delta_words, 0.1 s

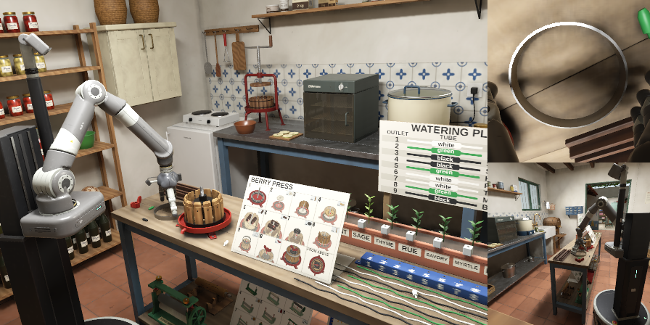R -405 763 1825, 0 100 0, -30 0 95, 152, tips 0 -109 165, 30 107 167, 0 106 167, -30 107 168. Base. Camera 799, -2 30 95, 100 8 0

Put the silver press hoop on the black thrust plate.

R down 14 tipaway 0t500501500i500499500m500500500r500499500 B500500500
